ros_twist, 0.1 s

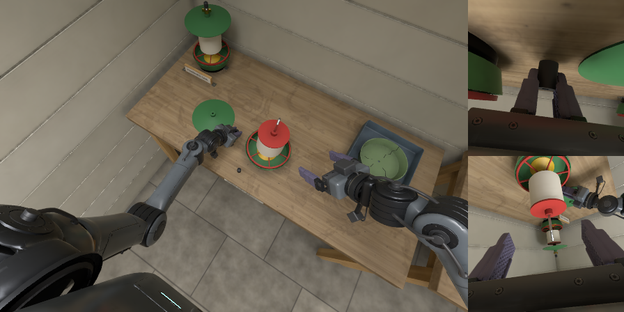R 497 -65 342, 36 61 -71, -87 50 0, 94. L 594 264 43, 73 -15 -67, 20 98 0, 24. Base. Camera 207 30 904, 31 20 -93, 54 -84 0

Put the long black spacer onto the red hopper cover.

right_twist: {linear: {x: 0.000, y: 0.000, z: 0.000}, angular: {x: 0.00, y: 0.00, z: 0.00}}
right_gripper: {position: 0.094}
left_twist: {linear: {x: -0.002, y: -0.060, z: 0.196}, angular: {x: 0.00, y: 0.00, z: 0.00}}
left_gripper: {position: 0.000}
cmd_vel: {linear: {x: 0.000, y: 0.000}, angular: {z: 0.00}}
